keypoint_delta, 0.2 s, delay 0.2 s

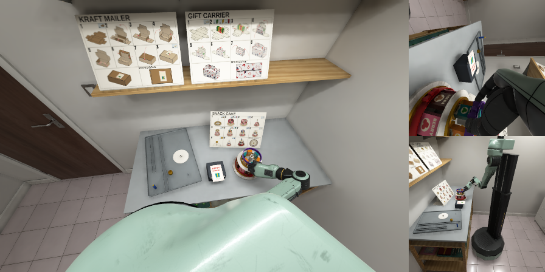R 320 797 386, -5 66 75, -100 -2 -5, 25, tips 20 26 148, 20 85 150, 8 54 76, -13 51 67. Base. Head -43 52. Camera 1761, 0 79 62, 100 0 0

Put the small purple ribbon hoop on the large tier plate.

R500509501484501498515502499t501519496i503482496m500499501r500499500 B500500500
